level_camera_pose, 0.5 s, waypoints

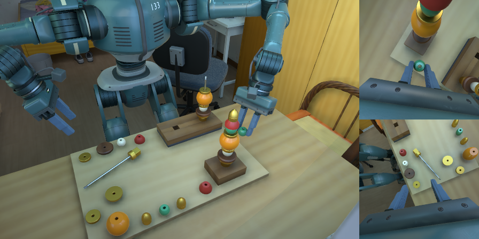R -303 433 537, 41 91 11, 26 0 -97, 59. L 198 501 588, -23 94 -25, -72 1 70, 28. Base. Camera 1404, 0 62 79, 100 0 0
R424608384541591511526500403059 L549625397477594475428501570028 B500500500

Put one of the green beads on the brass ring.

L536605420466594493479500598018
